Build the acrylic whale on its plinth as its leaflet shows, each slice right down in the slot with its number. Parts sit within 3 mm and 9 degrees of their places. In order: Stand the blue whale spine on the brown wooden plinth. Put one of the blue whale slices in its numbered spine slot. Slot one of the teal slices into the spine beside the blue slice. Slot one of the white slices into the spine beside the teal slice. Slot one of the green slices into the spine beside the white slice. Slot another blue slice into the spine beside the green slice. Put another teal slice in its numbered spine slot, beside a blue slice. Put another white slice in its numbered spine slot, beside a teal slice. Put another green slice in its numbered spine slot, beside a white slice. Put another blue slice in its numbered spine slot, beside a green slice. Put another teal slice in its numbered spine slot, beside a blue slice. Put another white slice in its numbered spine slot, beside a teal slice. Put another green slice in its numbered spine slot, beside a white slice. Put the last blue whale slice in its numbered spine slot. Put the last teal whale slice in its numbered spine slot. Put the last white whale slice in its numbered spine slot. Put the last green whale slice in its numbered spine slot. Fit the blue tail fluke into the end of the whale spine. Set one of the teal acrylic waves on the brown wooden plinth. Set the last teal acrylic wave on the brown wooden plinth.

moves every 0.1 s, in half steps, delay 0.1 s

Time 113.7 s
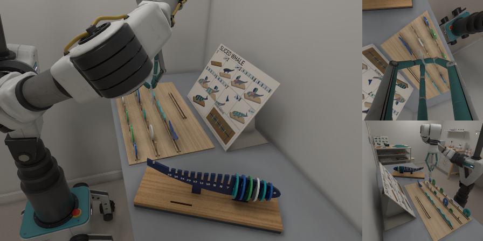C536 R482584422499600501429499570001t500495699i509506699m495502699e472530335

R588480381500522502500
R592492377498524502500
R592496375498524502500
R592498375498524502500
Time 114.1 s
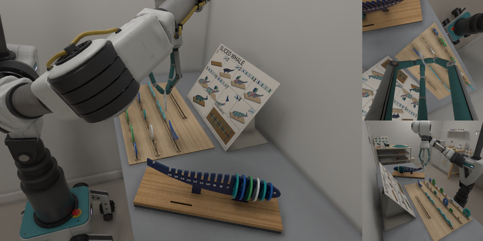C536 R496582404498600501437498578001t500495699i509506699m495502699e468535323

R592498375498526504500e479530444
R592498375498526504500e479524452
R594498375498526502500
R594498375498524502500
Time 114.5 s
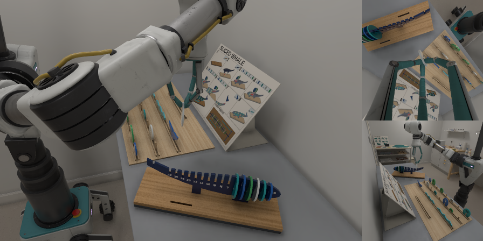C536 R510582385495600501448496586001t500495699i509506699m495502699e465539316

R594498375498524502500e486512476
R592500375498524502500e490502486
R592500377498522500500e494496494
R588504381498516500500
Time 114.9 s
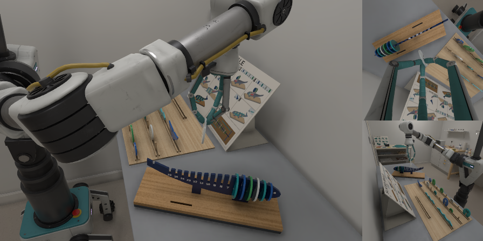C536 R525582366494600502460496591001t500495699i509506699m495502699e463540313

R582510389498510500500
R567520409
R549526431498504498500
R529526456
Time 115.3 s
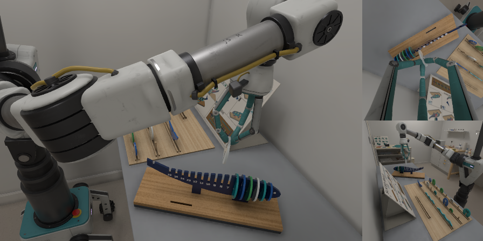C536 R536584352493600502463495593001t500495699i509506699m495502699e464540313

R514520476
hold
hold
R498500502
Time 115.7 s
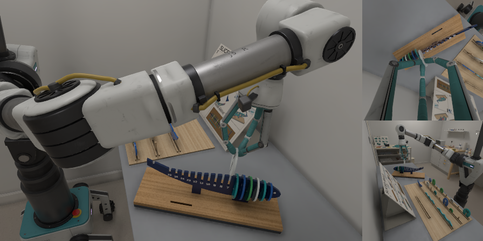C536 R539588348494600502464496593001t500495699i509506699m495502699e464542313

hold
hold
R498510504500498498500
R498522504500496496500
R498536504
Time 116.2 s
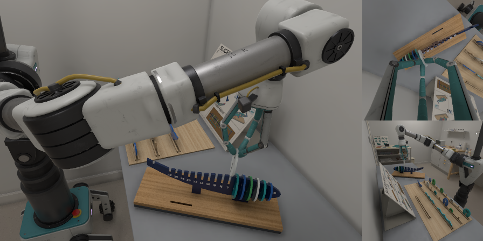C536 R539589348495600501464497593001t500495699i509506699m495502699e464543312

R496542504
R496546502
R496546502
R498548502
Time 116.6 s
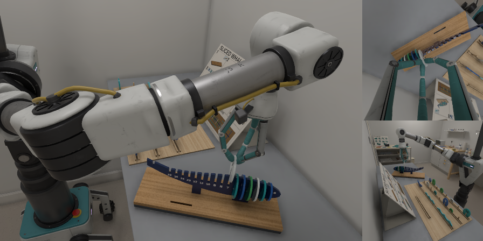C536 R539596348496600501463497593001t500495699i509506699m495502699e464546310

R496548502
R496548502
R496542502e500512494
R496534502e500508496
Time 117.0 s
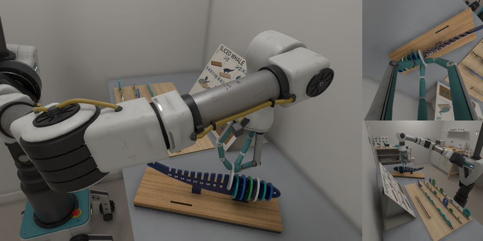C536 R539604348496600501463497593001t500495699i509506699m495502699e463549308

R498522502e500504498
Re504508500
hold
hold
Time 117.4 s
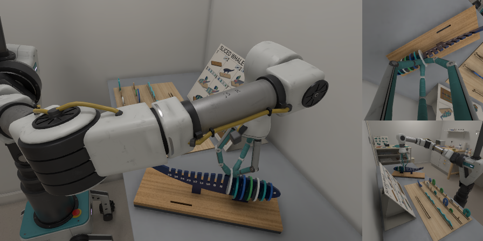C536 R539607348496600501463497593001t500495699i509506699m495502699e463550307

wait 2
Rt500509497i488493495m513493495
R496494500t500503499i496497499m504498499
R496490500t500499500i501500500m499500500
R496484500t500499500i501501500m499501500
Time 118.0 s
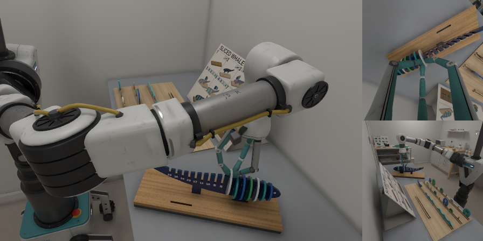C536 R539607348496600501463497593003t500494699i510506700m495503700e463550307

R498484502t500498500i501501500m499501500
R498484502t500498500i501501500m498501500
Rt500494500i504502500m494504500
Rt500493500i504502499m494504500
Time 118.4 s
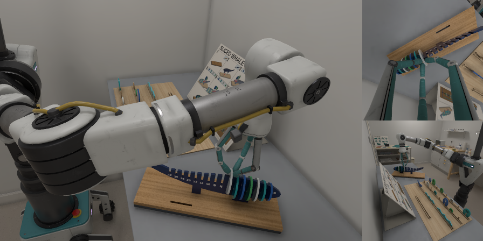C536 R539605348496600502463497593010t500490699i512508700m492504700e463549308

Ri502501499
Ri499499500
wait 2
R496484502
R496472502
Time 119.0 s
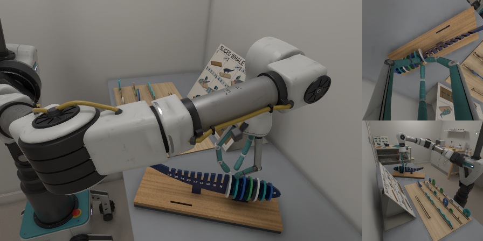C536 R539605348496600502463497593017t500485699i513508700m487507700e463549308

R496462502
R496460502
R496468502
R498474502
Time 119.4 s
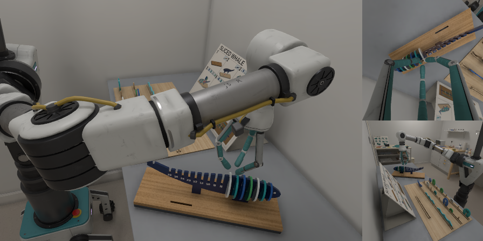C536 R539601348496600502463497593017t500485699i513508700m487507700e463548309

hold
hold
hold
hold
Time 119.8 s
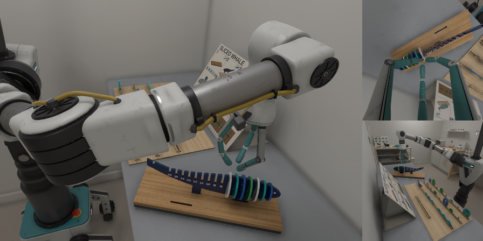C536 R539598348496600501463497593017t500485699i513508700m487507700e464546309

B499501500
B490500500
B476498500
B463496501
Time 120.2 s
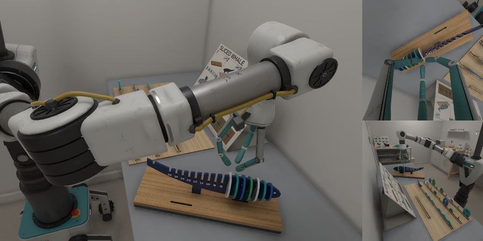C536 R536598347495600501463497593017t500485699i513508700m487507700e460546308

B460495501
B468496501
B484498500
hold
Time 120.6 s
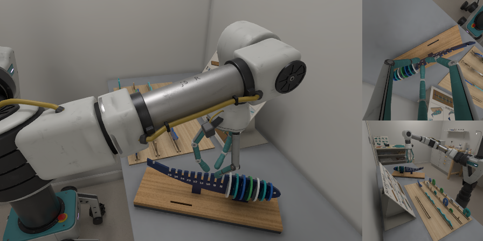C536 R524597341496600502462497593017t500485699i513508700m487507700e449546303

hold
hold
hold
hold
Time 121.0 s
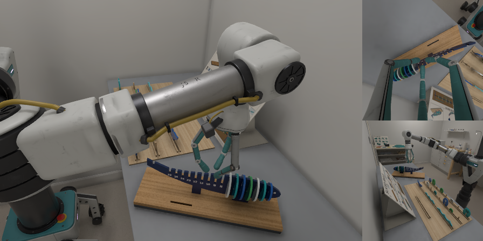C536 R524598342496600501463497593017t500485699i513508700m487507700e449546303

hold
R486496514t500494501i505503500m495503500
R472496530t500488501i510505500m490506500
R449496555500496500500t500487500i511506500m488507500
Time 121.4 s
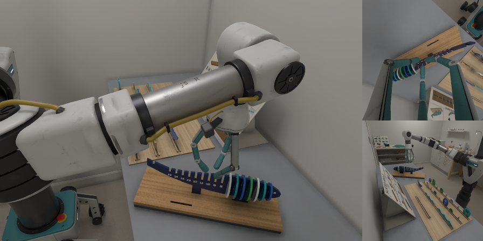C536 R523598343496600501463497593028t500479700i518510700m482510700e448546303

R429496575500492498500
R413496595500484498500
R403498605500480498500
R396498613500476498500e496496498
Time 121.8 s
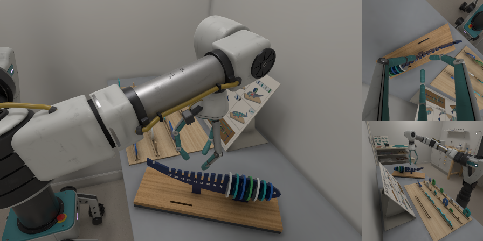C536 R512598355497600501457498590045t500471699i525514700m474515700e447547300

R394500613500474500500e500492504
R392500615500474500500e504488510
R392500615502474500500e510486518
R394502615502472498500
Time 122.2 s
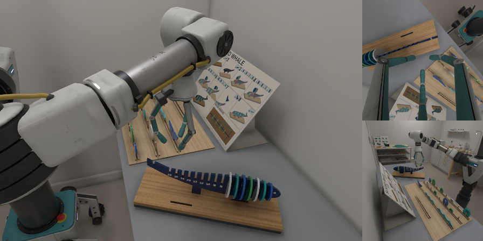C536 R497598372498600500445499584046t500471699i525514700m474515700e447545302

R394506615502472498500
R394510615500472498500
R394516615500474500500
R394522615500474500500e529480552
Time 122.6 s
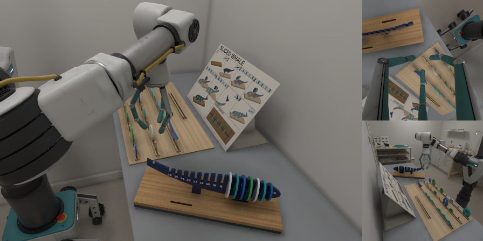C536 R484599387499600500435500576046t500471699i525514700m474515700e449542306

R396530611500476500500e531480560
R405542601502482500500e529484560
R417554589502488500500
R439560565
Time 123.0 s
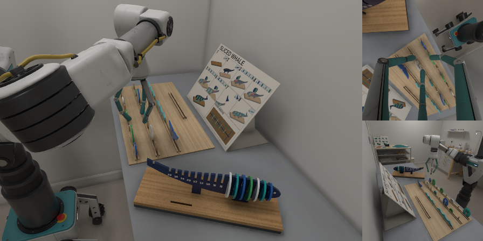C536 R469604403500600499427501568046t500471699i525514700m474515700e454538315

R459558541
R478546520
R490532508
R496518504
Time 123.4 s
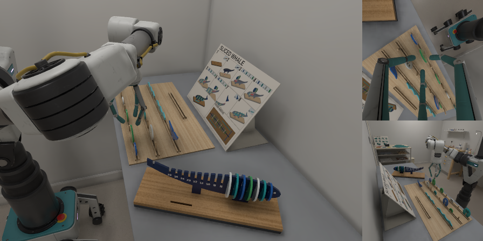C536 R463613410500600500425500567046t500471699i525514700m474515700e458540321

R498508502500500500500
hold
hold
hold
hold
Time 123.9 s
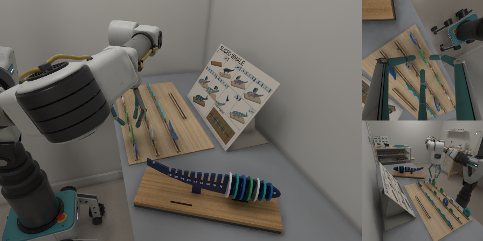C536 R463615410500600500425500567046t500471699i525514700m474515700e458540322

hold
R496498500
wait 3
R498506500t500502500i497498500m503498500
R498516502t500505500i495497500m505497500
R498524502i495497500
R498526502t500505500i495497500m505497500
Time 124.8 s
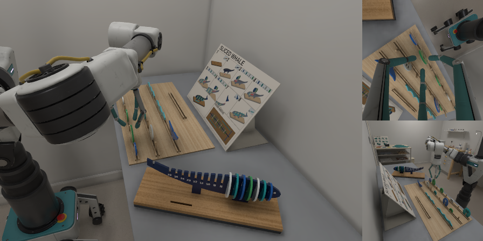C536 R463617410500600500425500567036t500475699i521512700m479512700e459541321

R498520502t500505500i495497500m505497500
R496514500i495497500m505497500
Rt500504500i495497500m505497500
Rt500504500i495497500m505497500
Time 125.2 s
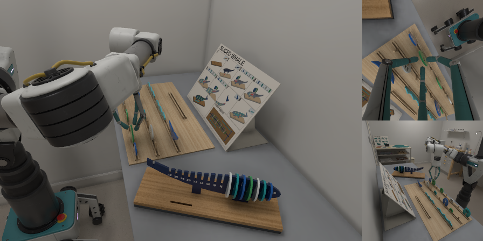C536 R463619410500600500425500567025t500480699i515509700m484509700e459542322

R498500502t500504500i495497500m505497500
Rt500504500i495497500m505497500
Rt500504500i495497500m505497500
Rt500504500i495497500m505497500
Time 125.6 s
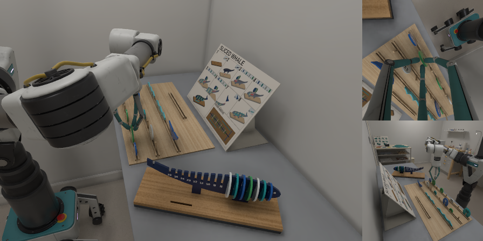C536 R463620410500600500425500567010t500486699i509505700m490505700e459542321

Rt500504500i499500499m501500499
Rt500505500i499500499m500501499
Rt500505500
Rt500501499i496497498m503499499
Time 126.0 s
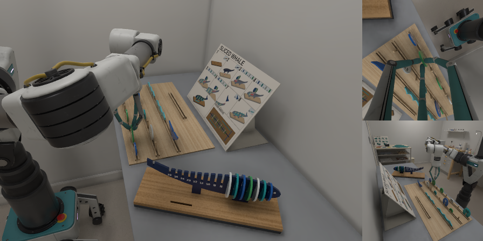C536 R463620410500600500425500567008t500491700i509506700m491505699e459542321

Rt500504498i489493496m510495497
Rt500509496i483490493m515492494
R498494502t500512496i482489492m516493494
R498480502t500511496i482489492m513497495
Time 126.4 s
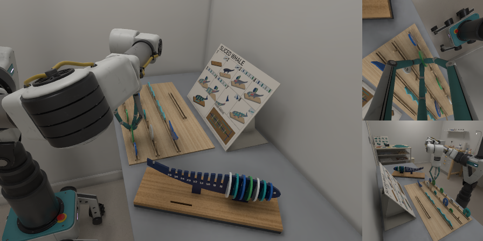C536 R463620410500600500425500567002t500492698i508505699m494501698e459542321

R498458502
R498424500i484489492
R498392500m513498495e480460496
R504368494e474452494
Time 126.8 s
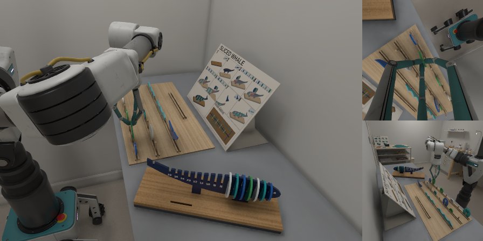C536 R463611410500600500425500567001t500493698i507505699m495501698e458539321

R512356488i484487492m513499495e472452492
R528362474500504500500e472462486
R547376459500508500500
R569406439500514502500
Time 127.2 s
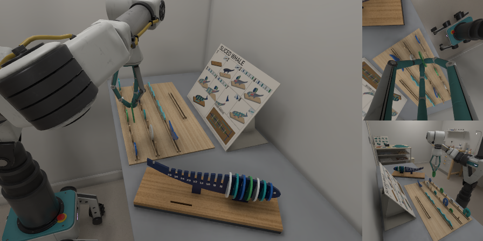C536 R467591407500600500426500568001t500493698i508505699m495501698e454533320

R587434423500520502500i484487492m514500495
R603464409500524504500
R611482404498526504500
R615492400498528502500t501508497m513501496e490524466
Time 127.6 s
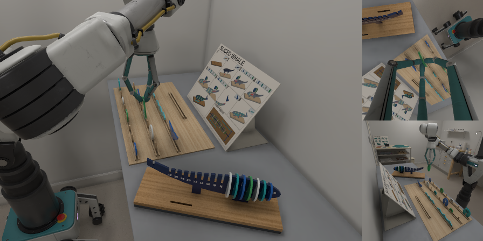C536 R481583395498600501434498575001t500493698i508505699m495501698e451534314

R617496398498528502500e492518474
R617498398498528502500
R617496398500528502500t500509496i482490492m513494494
R617498398498528502500
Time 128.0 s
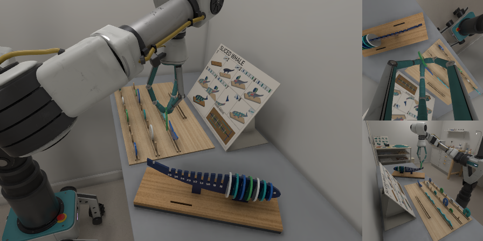C536 R499583379496600501446497584001t500493698i508505699m495501698e450537311

R617498398498528502500
R617500398498526502500
R615500398498524502500
R611506402498520500500
